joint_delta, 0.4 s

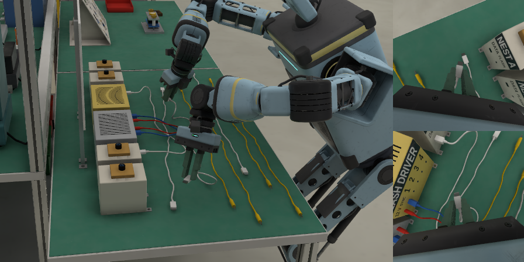R joints 134 32 -109 110 -102 91 -48, 520 -196 84, 24 -34 -91, -81 -58 0, 15. L joints 141 49 -120 110 -106 82 -66, 543 326 84, 26 34 -90, 78 -62 -1, 15. Torso joints 360. Base. Camera 815 1594 868, -20 -87 -45, -98 20 5

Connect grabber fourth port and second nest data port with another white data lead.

R491399517425486444362485 L492473515498482442376486 B500500500
